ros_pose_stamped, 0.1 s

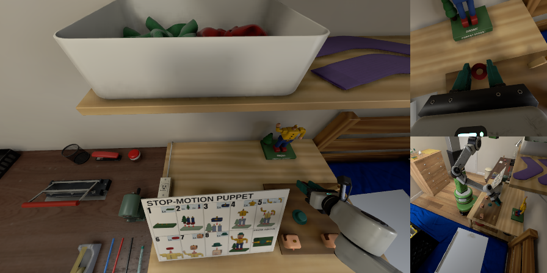R 822 -106 101, 69 20 -69, 28 -96 0, 37. Base. Head 20 53. Camera 512 220 669, 57 21 -80, 34 -94 0
pose: {position: {x: 0.8224, y: -0.1059, z: 0.1007}, orientation: {x: -0.911, y: -0.132, z: -0.387, w: 0.056}}
gripper: {position: 0.0368}
base: {forward: 0.0000, left: 0.0000, turn_left: 0.000}
head: {pan: 0.346, tilt: 0.922}

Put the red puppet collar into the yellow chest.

pose: {position: {x: 0.8349, y: -0.1015, z: 0.1514}, orientation: {x: -0.917, y: -0.076, z: -0.390, w: 0.033}}
gripper: {position: 0.0256}
head: {pan: 0.344, tilt: 0.921}
